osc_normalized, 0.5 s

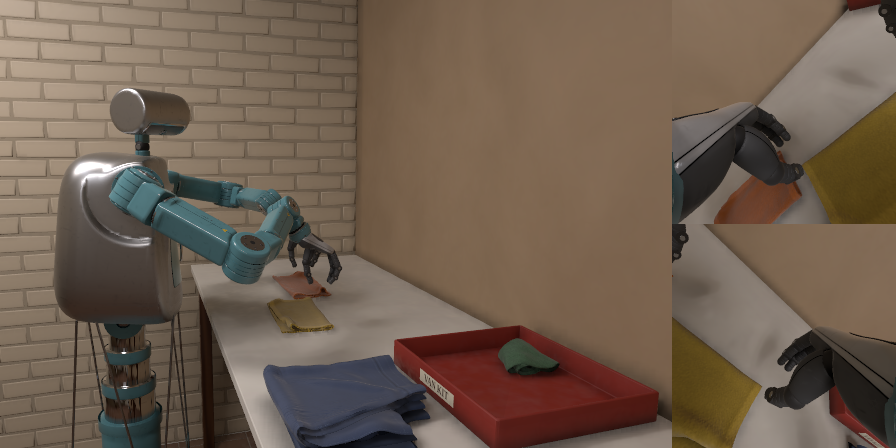R 530 -115 143, 0 0 -100, 100 0 0, 39, tips 15 20 124, 21 74 125, 4 74 125. L 529 114 142, 0 0 -100, -100 0 0, 40, tips 15 -19 124, 21 -74 125, 4 -75 125. Base. Camera 167 -1625 520, 26 96 -14, 97 -26 1

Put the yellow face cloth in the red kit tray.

[0.041, 0.013, -0.174, 0.000, 0.000, 0.000, 0.18, 0.000, 0.000, 0.000, 0.000, 0.000, 0.000, 0.000, 0.000, 0.000, 0.032, 0.010, -0.168, 0.000, 0.000, 0.000, 0.16, 0.000, 0.000, 0.000, 0.000, 0.000, 0.000, 0.000, 0.000, 0.000, 0.000, 0.000, 0.000]
